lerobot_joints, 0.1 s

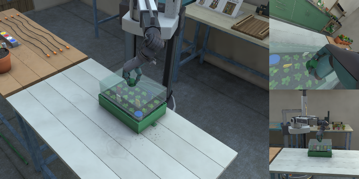R joints -24 94 166 -34 -93 89, 693 180 1031, -1 5 -100, 40 -92 -5, 19, tips 15 29 122, 21 65 123, 4 61 123, -13 57 119, -28 59 108. Torso joints 696. Base. Camera 1669 560 1852, -72 -27 -64, -37 93 2
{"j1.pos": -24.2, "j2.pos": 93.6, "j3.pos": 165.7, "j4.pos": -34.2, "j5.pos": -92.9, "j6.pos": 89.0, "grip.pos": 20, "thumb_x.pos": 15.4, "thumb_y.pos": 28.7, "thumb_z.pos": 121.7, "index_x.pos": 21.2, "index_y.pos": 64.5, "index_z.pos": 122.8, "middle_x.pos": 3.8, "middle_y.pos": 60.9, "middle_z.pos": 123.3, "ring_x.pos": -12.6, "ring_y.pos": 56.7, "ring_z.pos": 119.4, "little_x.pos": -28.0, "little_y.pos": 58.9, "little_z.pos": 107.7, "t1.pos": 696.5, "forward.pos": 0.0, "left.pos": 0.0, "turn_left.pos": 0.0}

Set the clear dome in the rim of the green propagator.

{"j1.pos": -24.2, "j2.pos": 93.5, "j3.pos": 165.8, "j4.pos": -34.2, "j5.pos": -92.9, "j6.pos": 89.0, "grip.pos": 5, "thumb_x.pos": 16.3, "thumb_y.pos": 43.7, "thumb_z.pos": 116.9, "index_x.pos": 20.7, "index_y.pos": 57.0, "index_z.pos": 121.1, "middle_x.pos": 3.7, "middle_y.pos": 55.0, "middle_z.pos": 121.3, "ring_x.pos": -12.6, "ring_y.pos": 57.5, "ring_z.pos": 119.4, "little_x.pos": -27.9, "little_y.pos": 59.6, "little_z.pos": 107.7, "t1.pos": 696.6, "forward.pos": -0.1, "left.pos": 0.0, "turn_left.pos": 0.0}
